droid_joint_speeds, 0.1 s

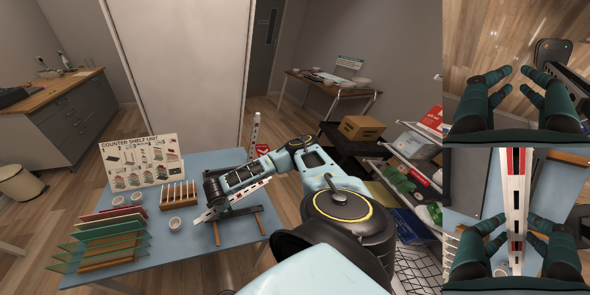R joints 62 61 -99 119 46 -81 -99, 375 -281 878, 13 -28 -95, -96 18 -19, 26, tips 19 -21 130, 19 22 131, -19 22 131, -19 -21 131. L joints 96 132 -85 130 -87 100 -92, 205 500 1109, 0 0 -100, 0 -100 0, 12, tips 19 15 131, 19 -14 131, -19 -14 131, -19 14 131. Torso joints 801. Base. Head -40 40. Camera 117 -54 1511, 59 -49 -64, -64 -77 0

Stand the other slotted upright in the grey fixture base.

[0.21, -0.14, -0.13, -0.01, -0.35, -0.36, -0.30, 0.90, 0.000, 0.000, 0.000, 0.000, 0.000, 0.000, 0.000, 0.000, 0.000, 0.000, 0.000, 0.000, 0.00, 0.00, 0.00, 0.00, 0.00, 0.00, 0.00, 0.89, 0.000, 0.000, 0.000, 0.000, 0.000, 0.000, 0.000, 0.000, 0.000, 0.000, 0.000, 0.000, -0.001, 0.000, 0.000, 0.00, 0.00, 0.00]
